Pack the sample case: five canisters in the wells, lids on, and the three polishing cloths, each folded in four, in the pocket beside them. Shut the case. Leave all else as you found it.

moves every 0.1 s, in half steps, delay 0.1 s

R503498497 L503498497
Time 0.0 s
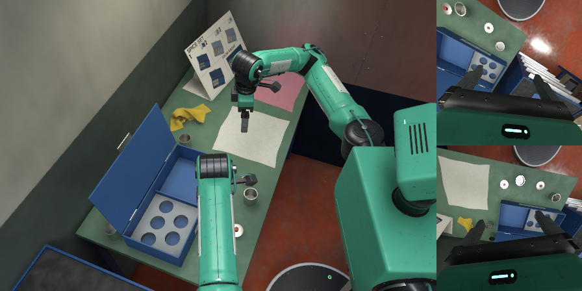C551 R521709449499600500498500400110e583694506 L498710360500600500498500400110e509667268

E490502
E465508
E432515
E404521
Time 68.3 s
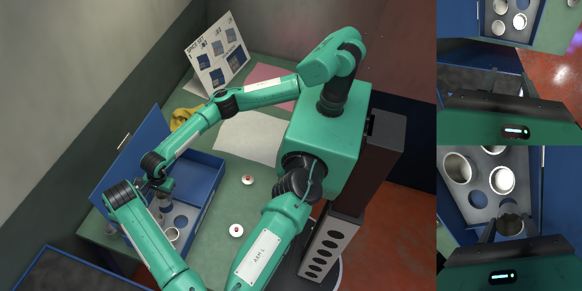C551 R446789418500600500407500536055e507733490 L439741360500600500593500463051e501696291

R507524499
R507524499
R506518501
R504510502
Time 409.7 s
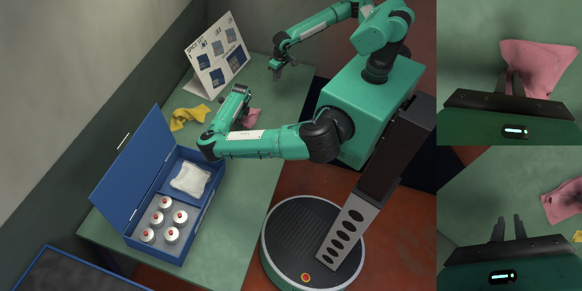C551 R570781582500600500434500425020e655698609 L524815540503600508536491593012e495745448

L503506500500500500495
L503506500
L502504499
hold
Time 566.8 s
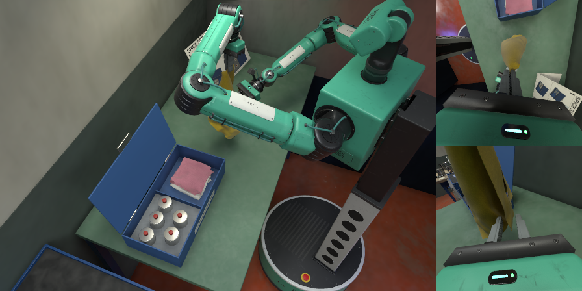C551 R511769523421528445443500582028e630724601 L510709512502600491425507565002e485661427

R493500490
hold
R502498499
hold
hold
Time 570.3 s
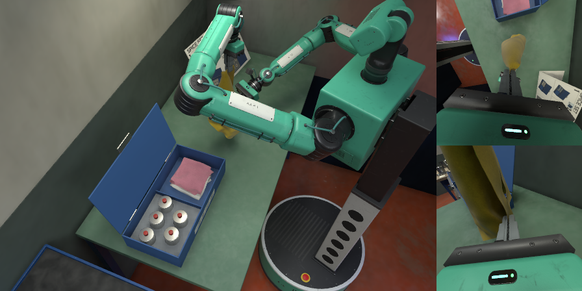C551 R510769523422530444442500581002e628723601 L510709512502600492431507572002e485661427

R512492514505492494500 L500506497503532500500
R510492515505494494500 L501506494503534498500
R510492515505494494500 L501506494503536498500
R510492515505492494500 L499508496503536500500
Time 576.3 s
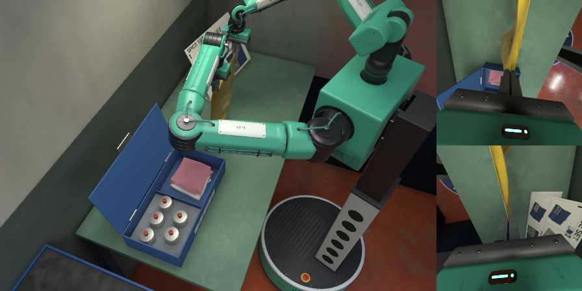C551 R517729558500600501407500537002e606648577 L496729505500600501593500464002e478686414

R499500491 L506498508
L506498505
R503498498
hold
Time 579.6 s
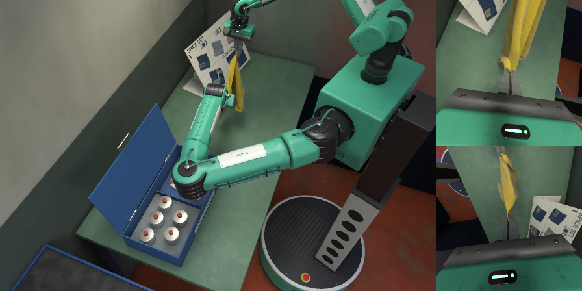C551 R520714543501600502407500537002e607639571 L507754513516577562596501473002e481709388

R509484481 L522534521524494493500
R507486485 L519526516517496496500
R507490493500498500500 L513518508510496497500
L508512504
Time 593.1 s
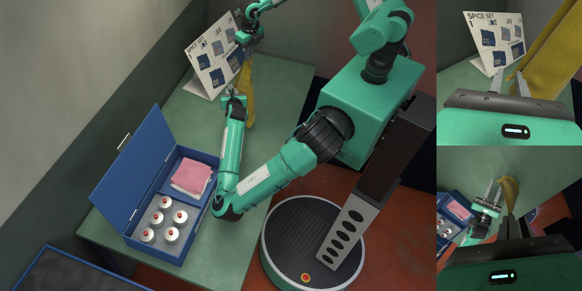C551 R529714533502600498576500565002e613624558 L512760540492528596600500508026e509769398

hold
hold
hold
hold
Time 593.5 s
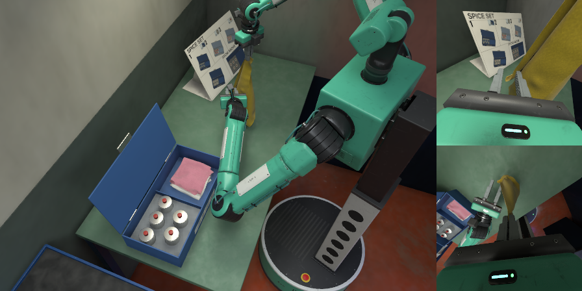C551 R529714533502600498576500565002e613624558 L512760540492528596600500508026e509769398

L500498500500500500495
L498500501500500500490
L498500504
L496500505
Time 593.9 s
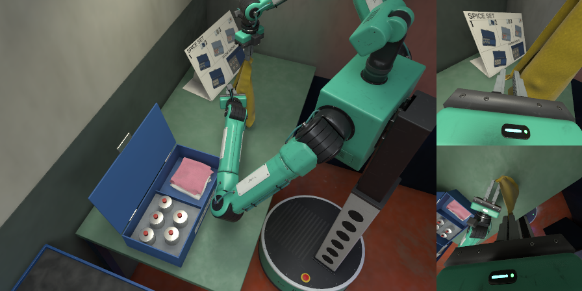C551 R529714533502600498576500565002e613624558 L512760540492528596600500508016e509769398

L496500508
L497500510
L497500510
L497502510
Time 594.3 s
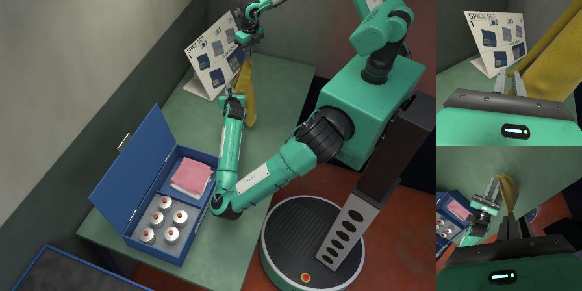C551 R529714533502600498576500565002e613624558 L510761542492528596600500508016e508769400

L499502508
L500500507
hold
hold
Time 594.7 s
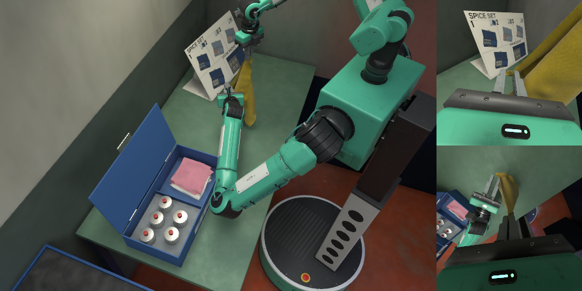C551 R529714533502600498576500565002e613624558 L509761544492528596600500508016e508769401

hold
hold
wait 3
R503498500500496500500 L503498500500500500520
R503498500500490500500 L500498500
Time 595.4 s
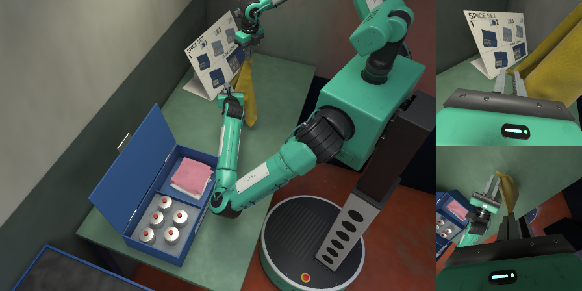C551 R529714533502600498576500565002e613624558 L509761544492528596600500508016e508769401

R503498500500482500500 L499498498
R503498500500476500500 L498498497
R503500500500474500500 L498496497
R501500502500474500500 L498496497
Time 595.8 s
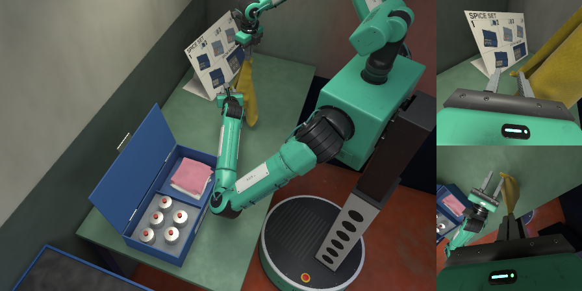C551 R529714533503600498569500573002e612625559 L509761544492528596600500508036e508768401

R502498499500474500500 L499498496500504500500
R503498500500476500500 L502498496500508500500
R503498500500476500500 L505498497500508500500
R502498499498474501500 L505496497500510500500e472468495
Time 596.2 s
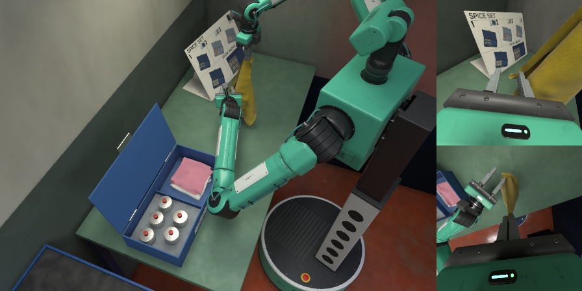C551 R529714533503600499551499586002e611627562 L508761543495528596600500506036e505766399

R501498502498472501500 L507498495500510500500e468462493
R501500502500474500500 L505496497501510502500e472464495
R503500500500474500500 L507498495498512501500
R503498500500474500500 L507496495500512500500
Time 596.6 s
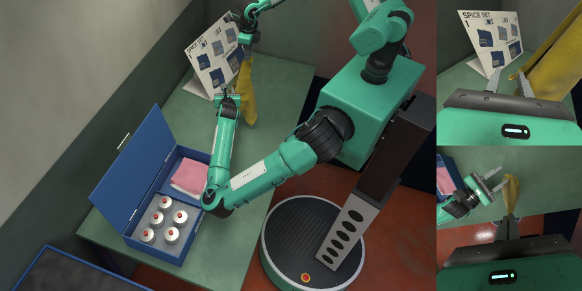C551 R528714534504600499533500594002e611630564 L508761542501527596600500499036e500759398

R503498500500474500500 L507496495500510500500
R503498500500476500500 L507498495500510500500
R501498502500480500500 L505498497500508500500
R501498502500486500500 L503498498500506500500
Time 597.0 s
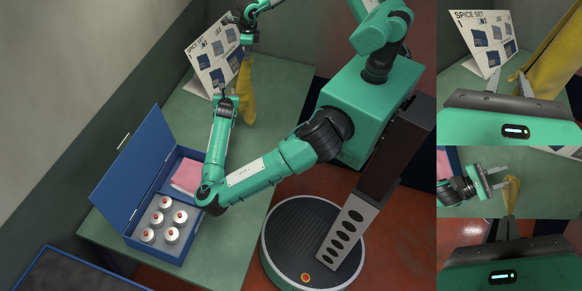C551 R528714534504600500514500599002e610632566 L509760541509528596600500490036e495752396

hold
R504498499501498502500
hold
hold
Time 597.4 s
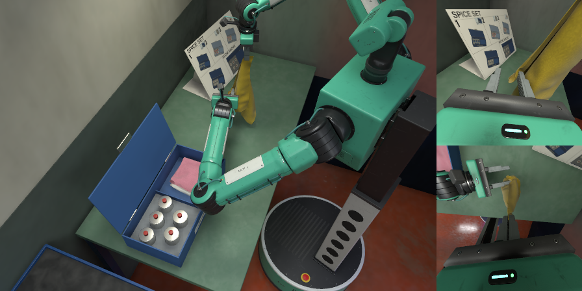C551 R528714534504600500508499600002e610633567 L509761541512528595599500488036e493749396

hold
hold
L504498502
hold
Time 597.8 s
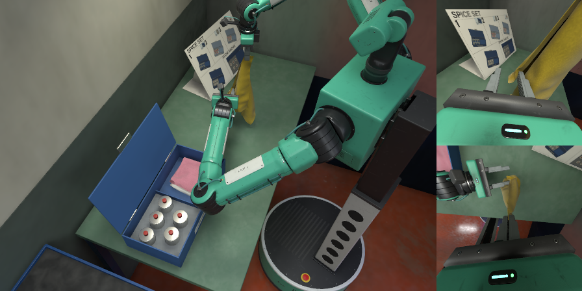C551 R528714534504600501508499600002e610632567 L509760541512528595599500488036e493749396

L506496501
hold
hold
hold
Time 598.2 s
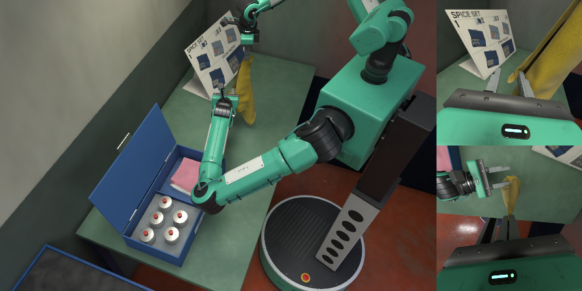C551 R528714534504600501508499600002e610632567 L509760541512528595599500488036e493749396

hold
L505500497500502507500
L507500493502504516500
L506498488503506522500
L508500487503508525500
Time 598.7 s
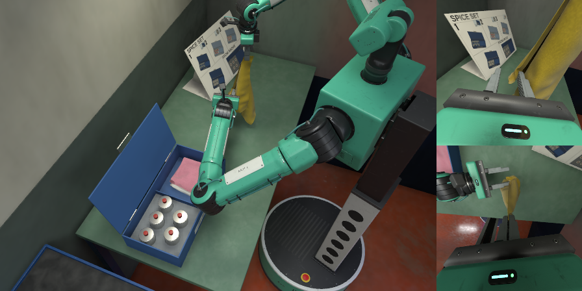C551 R528714534504600501508499600002e610632567 L510760540512528595599508486036e493748396

L508500487503508525500
L509500489502508523500
L513500491502504516500
L515498497
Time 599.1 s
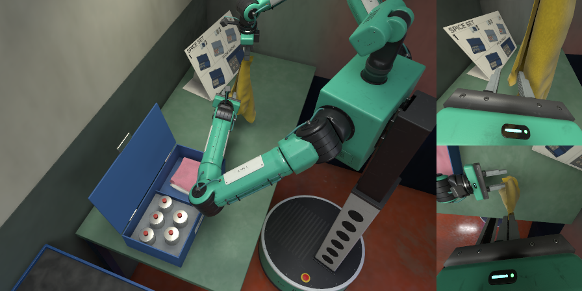C551 R528714534504600501508499600002e610632567 L511761537512528595595525481036e492745393

L516500501
L511500505
L509502509
L507502510
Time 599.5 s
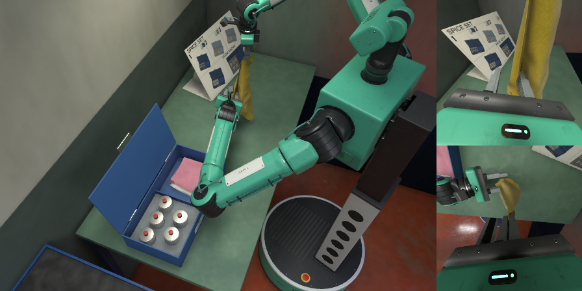C551 R528714534504600501508499600002e610632567 L513761537511528595595526481036e493748393

L507502510
L506500508
hold
hold
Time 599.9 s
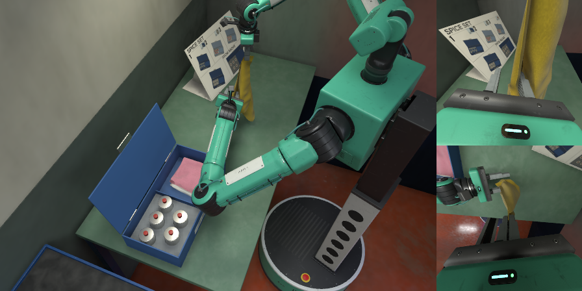C551 R528714534504600501508499600002e610632567 L514762539511528595595526481036e494749395

L503498500
hold
hold
hold
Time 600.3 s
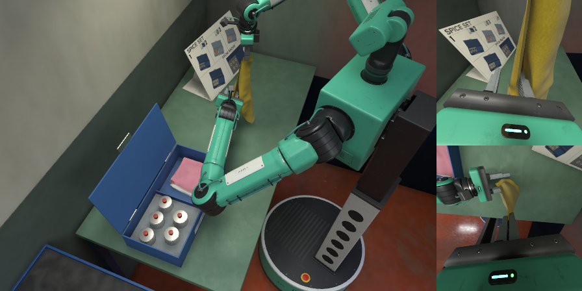C551 R528714534504600501508499600002e610632567 L513762539511528595595526481036e494749395

hold
hold
hold
hold
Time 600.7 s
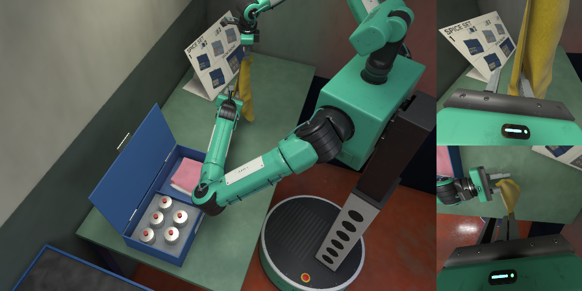C551 R528714534504600501508499600002e610632567 L513762539511528595595526481036e494749395

hold
hold
hold
hold
L502496496500502500496
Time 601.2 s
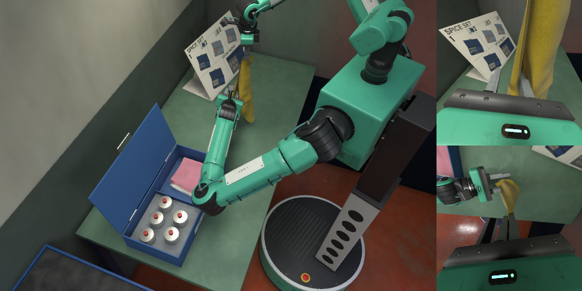C551 R528714534504600501508499600002e610632567 L513762539511528595595526481036e494749395

L503494493500502500490
L503492490
L502492489501500502494
L500492490
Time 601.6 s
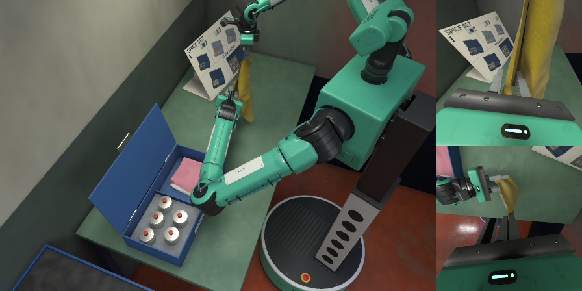C551 R528714534504600501508499600002e610632567 L513761539512528595594526480026e493748394

L503492493
hold
hold
hold
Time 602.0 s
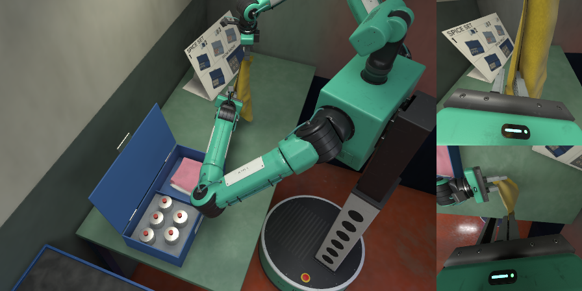C551 R528714534504600501508499600002e610632567 L513760537512528595594527480020e493747392

L503498500500500500491
hold
L504498499500500500495
L504498499
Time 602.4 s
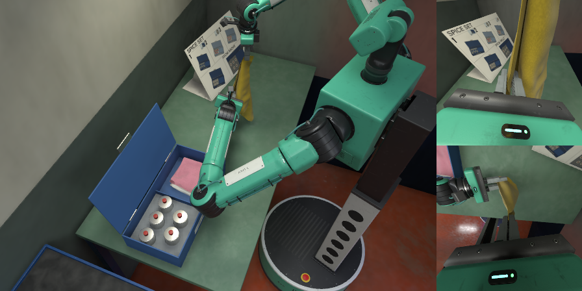C551 R528714534504600501508499600002e610632567 L513760537512528595594527480011e493747393

L503498500500500500497
L503498500
hold
hold
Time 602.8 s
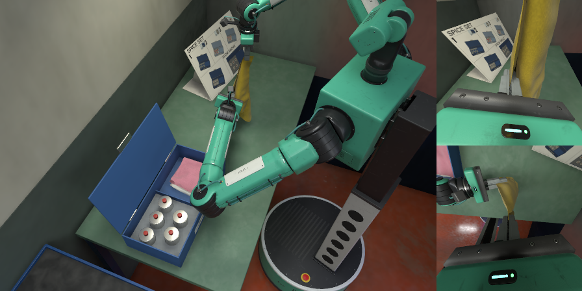C551 R528714534504600501508499600002e610632567 L513760537512527595594527480002e493747392

hold
hold
hold
hold
